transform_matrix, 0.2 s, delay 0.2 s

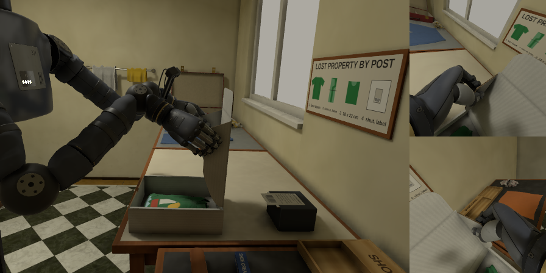R 621 -89 273, 75 35 -57, 42 -91 -1, 0, tips 16 40 124, 21 54 126, 4 53 124, -12 52 121, -27 52 109. L 616 135 273, 77 -29 -57, -35 -94 1, 0, tips 17 -39 124, 21 -55 127, 4 -52 125, -13 -50 121, -28 -49 110. Base. Camera 556 -754 442, 5 97 -23, 100 -4 5
right matrix: 0.519 0.416 0.747 0.621 0.229 -0.909 0.348 -0.089 0.824 -0.010 -0.567 0.273; gripper: 0.000; thumb: 0.016 0.040 0.124; index: 0.021 0.054 0.126; middle: 0.004 0.053 0.124; ring: -0.012 0.052 0.121; little: -0.027 0.052 0.109
left matrix: 0.537 -0.350 0.767 0.616 -0.196 -0.937 -0.290 0.135 0.820 0.006 -0.572 0.273; gripper: 0.000; thumb: 0.017 -0.039 0.124; index: 0.021 -0.055 0.127; middle: 0.004 -0.052 0.125; ring: -0.013 -0.050 0.121; little: -0.028 -0.049 0.110
base: 0.000 0.000 0.000

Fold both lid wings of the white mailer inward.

right matrix: 0.509 0.466 0.724 0.620 0.266 -0.885 0.382 -0.082 0.818 -0.002 -0.575 0.271; gripper: 0.002; thumb: 0.016 0.038 0.124; index: 0.020 0.057 0.126; middle: 0.004 0.055 0.125; ring: -0.011 0.053 0.120; little: -0.027 0.054 0.109
left matrix: 0.528 -0.417 0.740 0.614 -0.240 -0.909 -0.340 0.125 0.815 0.002 -0.580 0.270; gripper: 0.004; thumb: 0.017 -0.037 0.124; index: 0.021 -0.058 0.127; middle: 0.004 -0.056 0.125; ring: -0.013 -0.053 0.121; little: -0.028 -0.052 0.110
